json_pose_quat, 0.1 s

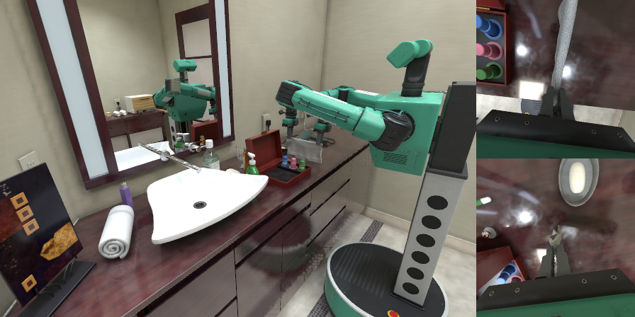R 640 -67 134, 1 1 -100, -12 -99 -1, 6. L 443 -46 135, 15 -1 -99, -12 -99 -1, 8. Base. Camera -49 1236 569, 61 -70 -37, -77 -64 -4
{"right": {"position": [0.640, -0.067, 0.134], "rotation": [0.005, -0.998, 0.062, -0.004], "gripper": 0.006}, "left": {"position": [0.443, -0.046, 0.135], "rotation": [0.001, 0.995, -0.060, 0.073], "gripper": 0.008}, "base": [0.000, 0.000, 0.000]}

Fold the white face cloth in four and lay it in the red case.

{"right": {"position": [0.636, -0.104, 0.117], "rotation": [0.005, -0.998, 0.063, -0.002], "gripper": 0.007}, "left": {"position": [0.439, -0.082, 0.119], "rotation": [-0.001, 0.996, -0.060, 0.072], "gripper": 0.007}}
